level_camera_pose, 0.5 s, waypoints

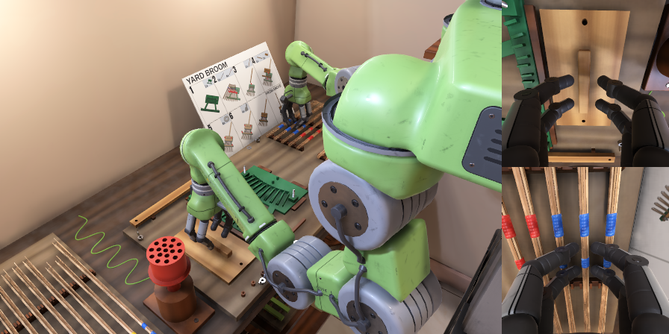R 149 706 1206, 0 100 1, -77 0 63, 14, tips 18 -15 147, 18 15 147, -18 15 147, -18 -15 147. L -107 680 634, 0 100 0, -64 0 -77, 30, tips 18 23 147, 18 -23 147, -18 -23 147, -18 23 146. Base. Camera 748, -1 60 80, 100 2 0
R537676551500600501423500563014t500500500i500500500m500500500r500500500 L473670409500600500436500423030t500500500i500500500m500500500r500500500 B500500500

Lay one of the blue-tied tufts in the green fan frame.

R537677551500600500423500563017i500504501m500502501r500497500 L474675409500600500436500423030i500499500
